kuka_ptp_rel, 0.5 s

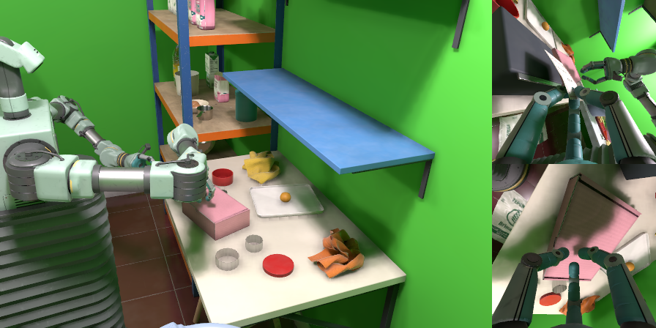R joints 86 24 -90 106 -140 100 -135, 522 -54 110, 27 6 -96, 96 10 27, 18, tips 0 -17 147, 14 8 146, -15 9 146. L joints 48 73 -94 120 -107 -32 -2, 430 186 109, 61 -79 -5, 4 -3 100, 0, tips 0 9 146, 6 -3 146, -6 -3 146. Torso joints 364. Base. Camera 133 -1230 846, 38 81 -44, 91 -42 1

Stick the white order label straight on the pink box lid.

R: PTP_REL {A1 0.01, A2 -4.24, A3 3.11, A4 -12.07, A5 1.98, A6 3.66, A7 9.13}
R: GRIP(3.3)
R: SET_thumb({thumb_x 0.0, thumb_y 6.0, thumb_z -1.6})
R: SET_index({index_x -6.0, index_y -3.9, index_z -2.4})
R: SET_middle({middle_x 5.7, middle_y -3.6, middle_z -2.1})
L: PTP_REL {A1 7.65, A2 -8.60, A3 -1.84, A4 4.44, A5 47.11, A6 4.00, A7 -39.09}
SET_torso({t1 1.3})
